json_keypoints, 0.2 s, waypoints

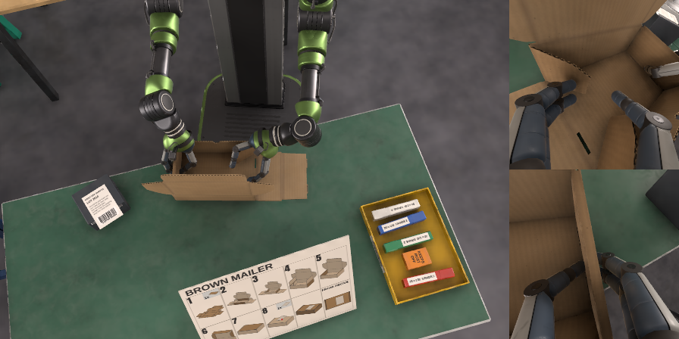R 488 -171 825, 47 -19 -86, -4 -98 20, 3, tips 0 -19 142, 12 1 145, -12 1 146. L 487 37 846, 56 -56 -60, -57 -79 21, 51, tips 0 34 145, 12 -34 147, -12 -33 147. Base. Camera 1007 178 2210, -36 -7 -93, -9 100 -4
{"right": {"points": [431.4, -147.5, 928.5, 488.3, -159.3, 822.9, 487.3, -181.8, 827.4], "thumb": [0.0, -19.0, 141.6], "index": [11.5, 1.1, 145.2], "middle": [-11.5, 1.0, 145.7]}, "left": {"points": [418.9, 104.4, 919.1, 466.5, 8.9, 853.7, 506.8, 65.0, 839.2], "thumb": [0.0, 34.2, 145.3], "index": [11.5, -33.9, 146.6], "middle": [-11.5, -33.2, 146.6]}, "base": [0.0, 0.0, 0.000]}

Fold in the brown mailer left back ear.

{"right": {"points": [431.4, -147.6, 920.8, 487.2, -161.6, 815.0, 486.3, -181.1, 819.0], "thumb": [0.0, -4.5, 137.0], "index": [11.5, -14.7, 136.4], "middle": [-11.5, -16.0, 136.6]}, "left": {"points": [420.0, 104.0, 918.7, 468.0, 9.0, 853.3, 507.6, 64.1, 839.0], "thumb": [0.0, 34.7, 144.8], "index": [11.5, -31.2, 146.6], "middle": [-11.5, -32.3, 146.5]}, "base": [0.0, -0.1, 0.000]}
